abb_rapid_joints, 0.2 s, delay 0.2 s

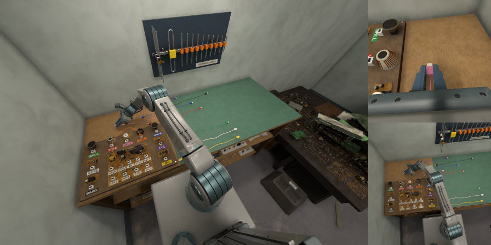R joints -12 67 9 67 61 48 61, 674 367 48, 1 79 -62, 100 -1 0, 13. Torso joints 521. Base. Camera -6 122 746, 58 -23 -78, -37 -93 0
MoveAbsJ [-12.3,67.5,9.4,67.4,61.4,48.2,61.2], vmax, fine, tool0;
g_MoveTo 12.9;
Set_torso [520.7];
Set_base [0.0,0.0,0.0];

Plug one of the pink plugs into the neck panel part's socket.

MoveAbsJ [-15.5,64.4,6.7,65.6,57.3,46.2,60.3], vmax, fine, tool0;
g_MoveTo 0.0;
